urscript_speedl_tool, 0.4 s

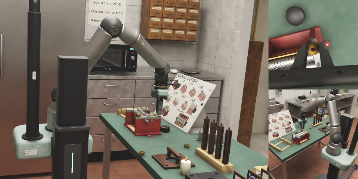R 156 437 1766, 0 100 0, 18 0 -98, 23. Camera 1407, 1 18 98, 100 -7 0

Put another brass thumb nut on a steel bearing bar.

speedl(in_tool([0.000, 0.000, 0.011, 0.00, 0.00, 0.00]), a=5)
rq_move(255)
